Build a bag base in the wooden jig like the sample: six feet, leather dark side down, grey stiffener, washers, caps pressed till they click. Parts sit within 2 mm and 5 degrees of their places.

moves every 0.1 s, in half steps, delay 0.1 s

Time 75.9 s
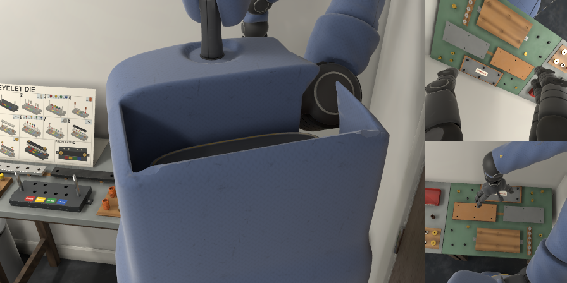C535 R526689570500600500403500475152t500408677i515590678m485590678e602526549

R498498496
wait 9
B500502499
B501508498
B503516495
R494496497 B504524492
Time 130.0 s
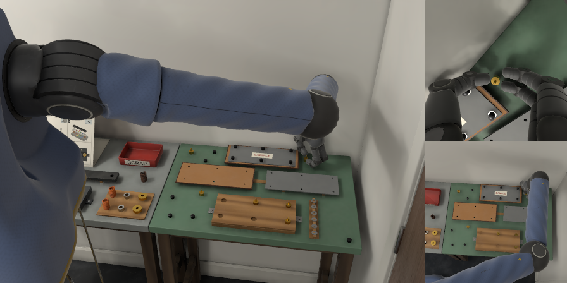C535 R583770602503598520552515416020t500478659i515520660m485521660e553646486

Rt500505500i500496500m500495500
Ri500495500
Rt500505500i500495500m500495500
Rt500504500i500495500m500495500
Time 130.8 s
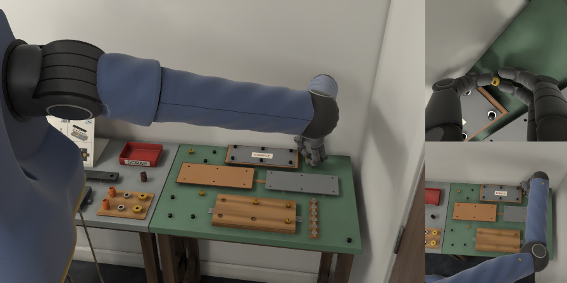C535 R583770602503598520552515416009t500482659i515513660m485515660e553646485

Rt500503498i500498499m500497499
Rt500503499
hold
R498494498
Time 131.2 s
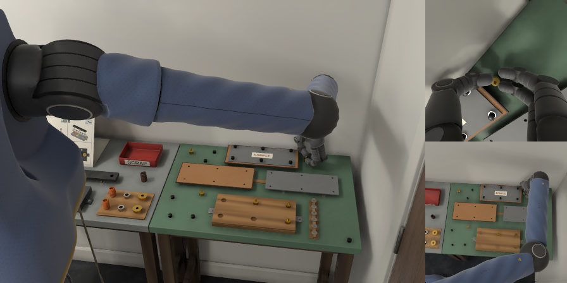C535 R583770602503598520552515416009t500483658i515513659m485515660e553646485

R498482498m500496499
R498466496
R491452487500502500500
R481448474500504500500
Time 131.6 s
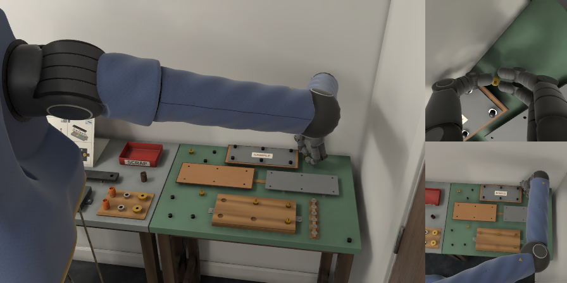C535 R583767602504598520551515416008t500483658i515512659m485515661e554644485

R467456451500508500500
R453470431500512502500
R443484417500516502500
R439494412500518502500
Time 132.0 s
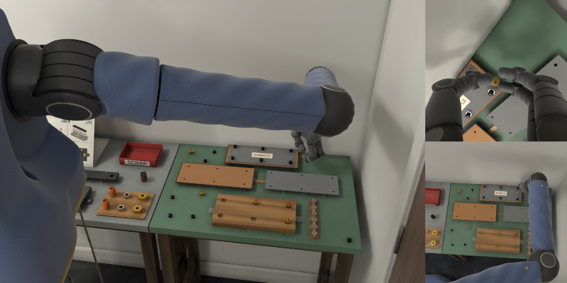C535 R577759593505598520546515413008t500483658i515512659m485515661e559636473

R436498408498516502500
R436498408498516502500
R436498410500518502500
R436498410500518502500
